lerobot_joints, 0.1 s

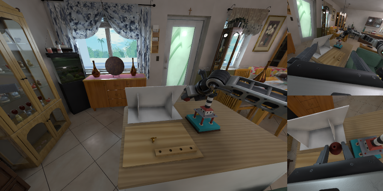R joints 81 69 -71 104 -118 65 39, 564 -351 239, 71 -1 -71, -2 -100 0, 39. L joints 26 38 33 121 -66 88 -23, 362 253 399, 41 -91 -7, -91 -40 -5, 110. Torso joints 472. Base. Camera 130 -17 495, 88 -16 -45, -18 -98 0
{"right_j1.pos": 80.7, "right_j2.pos": 69.0, "right_j3.pos": -70.7, "right_j4.pos": 104.4, "right_j5.pos": -117.5, "right_j6.pos": 64.8, "right_j7.pos": 39.4, "right_grip.pos": 36, "left_j1.pos": 26.2, "left_j2.pos": 38.1, "left_j3.pos": 32.5, "left_j4.pos": 120.9, "left_j5.pos": -65.6, "left_j6.pos": 88.1, "left_j7.pos": -22.6, "left_grip.pos": 100, "t1.pos": 471.9, "forward.pos": 0.0, "left.pos": 0.0, "turn_left.pos": 0.0}

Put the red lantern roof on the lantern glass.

{"right_j1.pos": 84.0, "right_j2.pos": 70.4, "right_j3.pos": -69.2, "right_j4.pos": 100.2, "right_j5.pos": -115.6, "right_j6.pos": 68.6, "right_j7.pos": 37.6, "right_grip.pos": 28, "left_j1.pos": 26.0, "left_j2.pos": 38.0, "left_j3.pos": 32.6, "left_j4.pos": 121.0, "left_j5.pos": -65.6, "left_j6.pos": 88.2, "left_j7.pos": -22.7, "left_grip.pos": 100, "t1.pos": 473.0, "forward.pos": 0.0, "left.pos": 0.0, "turn_left.pos": 0.0}
